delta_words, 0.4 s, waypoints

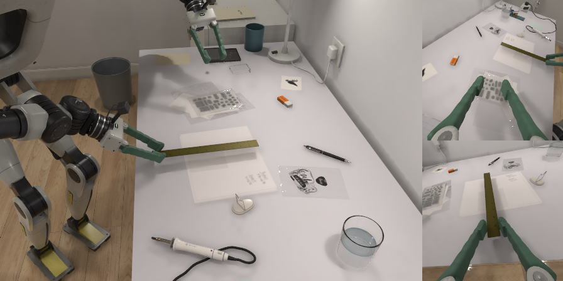R -145 666 768, 79 60 15, 19 0 -98, 28. L 13 552 1122, 35 68 -65, -88 0 -48, 44. Camera 708, 0 63 78, 100 0 0

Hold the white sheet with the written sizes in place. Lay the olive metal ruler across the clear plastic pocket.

R right 3 down 20 near 2 tipleft 1 close 13 L right 0
